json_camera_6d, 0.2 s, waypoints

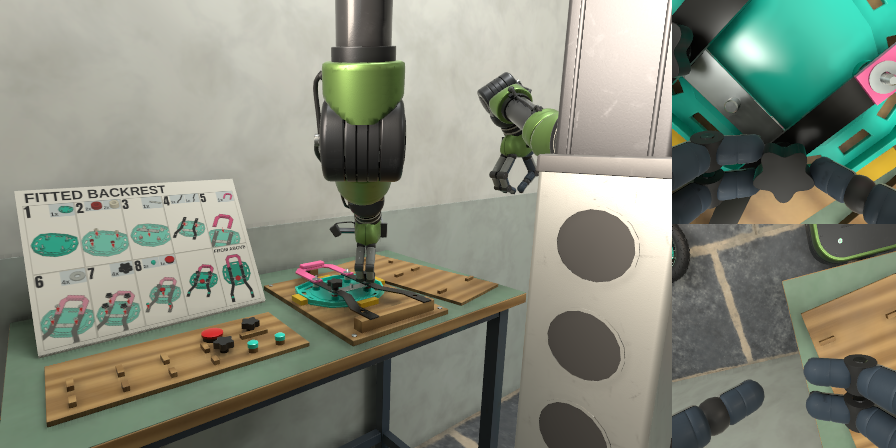R 428 -74 1027, 0 98 20, -90 9 -43, 23, tips 0 -20 129, 12 20 131, -12 20 131. L 72 127 975, 0 98 19, 20 -19 96, 26, tips 0 24 128, 12 -20 130, -12 -20 130. Base. Camera 355, 0 -98 -19
{"right": {"position": [0.428, -0.074, 1.027], "rotation": [0.444, 0.174, -0.879, -0.896, 0.090, -0.435], "gripper": 0.023, "thumb": [0.000, -0.020, 0.129], "index": [0.012, 0.020, 0.131], "middle": [-0.012, 0.020, 0.131]}, "left": {"position": [0.072, 0.127, 0.975], "rotation": [-0.981, -0.035, 0.193, 0.196, -0.189, 0.962], "gripper": 0.026, "thumb": [0.000, 0.024, 0.128], "index": [0.012, -0.020, 0.130], "middle": [-0.012, -0.020, 0.130]}, "base": [0.000, 0.000, 0.000]}

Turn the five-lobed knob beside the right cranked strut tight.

{"right": {"position": [0.429, -0.074, 1.027], "rotation": [0.444, 0.175, -0.879, -0.896, 0.090, -0.435], "gripper": 0.023, "thumb": [0.000, -0.020, 0.129], "index": [0.012, 0.019, 0.131], "middle": [-0.012, 0.019, 0.131]}, "left": {"position": [0.072, 0.127, 0.974], "rotation": [-0.964, -0.048, 0.260, 0.264, -0.185, 0.947], "gripper": 0.011, "thumb": [0.000, 0.017, 0.126], "index": [0.012, -0.015, 0.127], "middle": [-0.012, -0.015, 0.128]}, "base": [0.000, 0.000, 0.000]}
